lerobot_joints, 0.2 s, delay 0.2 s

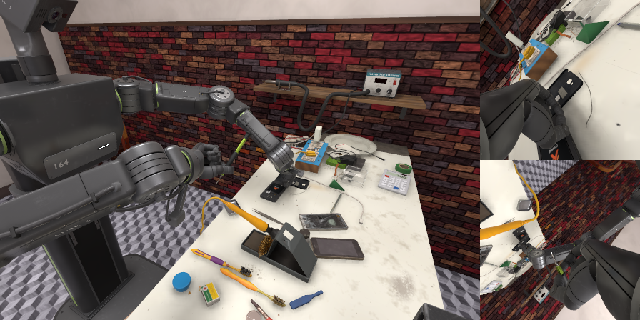R joints 82 34 -77 95 127 -40 -140, 545 63 301, 62 75 -23, -78 57 -25, 0, tips 15 32 89, 15 52 91, 6 38 53, -8 35 48, -17 33 45. L joints 82 46 -112 64 61 -76 113, 575 460 18, -5 1 -100, -13 -99 0, 0, tips 15 -34 90, 16 -43 92, 6 -37 56, -9 -35 50, -18 -34 46. Torso joints 660. Camera 762 -319 558, -40 78 -48, 89 46 0
{"right_j1.pos": 81.5, "right_j2.pos": 33.5, "right_j3.pos": -76.5, "right_j4.pos": 95.2, "right_j5.pos": 127.1, "right_j6.pos": -40.2, "right_j7.pos": -140.1, "right_grip.pos": 0, "right_thumb_x.pos": 14.6, "right_thumb_y.pos": 32.4, "right_thumb_z.pos": 89.3, "right_index_x.pos": 14.9, "right_index_y.pos": 51.6, "right_index_z.pos": 91.1, "right_middle_x.pos": 5.5, "right_middle_y.pos": 37.8, "right_middle_z.pos": 53.4, "right_ring_x.pos": -8.0, "right_ring_y.pos": 35.4, "right_ring_z.pos": 48.0, "right_little_x.pos": -16.8, "right_little_y.pos": 32.7, "right_little_z.pos": 45.0, "left_j1.pos": 82.2, "left_j2.pos": 46.0, "left_j3.pos": -112.4, "left_j4.pos": 64.0, "left_j5.pos": 60.5, "left_j6.pos": -76.0, "left_j7.pos": 112.7, "left_grip.pos": 0, "left_thumb_x.pos": 14.5, "left_thumb_y.pos": -33.7, "left_thumb_z.pos": 90.4, "left_index_x.pos": 15.9, "left_index_y.pos": -43.1, "left_index_z.pos": 91.9, "left_middle_x.pos": 5.8, "left_middle_y.pos": -37.0, "left_middle_z.pos": 56.3, "left_ring_x.pos": -8.5, "left_ring_y.pos": -35.0, "left_ring_z.pos": 50.5, "left_little_x.pos": -18.4, "left_little_y.pos": -34.3, "left_little_z.pos": 45.9, "t1.pos": 660.3}

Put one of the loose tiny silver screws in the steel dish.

{"right_j1.pos": 81.5, "right_j2.pos": 33.5, "right_j3.pos": -76.5, "right_j4.pos": 95.2, "right_j5.pos": 127.1, "right_j6.pos": -40.2, "right_j7.pos": -140.1, "right_grip.pos": 0, "right_thumb_x.pos": 14.9, "right_thumb_y.pos": 35.7, "right_thumb_z.pos": 88.0, "right_index_x.pos": 15.5, "right_index_y.pos": 47.6, "right_index_z.pos": 89.5, "right_middle_x.pos": 5.5, "right_middle_y.pos": 37.8, "right_middle_z.pos": 53.3, "right_ring_x.pos": -8.1, "right_ring_y.pos": 35.6, "right_ring_z.pos": 47.6, "right_little_x.pos": -16.6, "right_little_y.pos": 33.1, "right_little_z.pos": 45.0, "left_j1.pos": 85.8, "left_j2.pos": 54.3, "left_j3.pos": -114.1, "left_j4.pos": 82.8, "left_j5.pos": 51.9, "left_j6.pos": -72.9, "left_j7.pos": 110.7, "left_grip.pos": 0, "left_thumb_x.pos": 14.8, "left_thumb_y.pos": -35.9, "left_thumb_z.pos": 89.2, "left_index_x.pos": 16.4, "left_index_y.pos": -40.4, "left_index_z.pos": 90.4, "left_middle_x.pos": 5.8, "left_middle_y.pos": -37.1, "left_middle_z.pos": 56.0, "left_ring_x.pos": -8.7, "left_ring_y.pos": -35.2, "left_ring_z.pos": 49.6, "left_little_x.pos": -18.1, "left_little_y.pos": -34.2, "left_little_z.pos": 45.5, "t1.pos": 660.3}
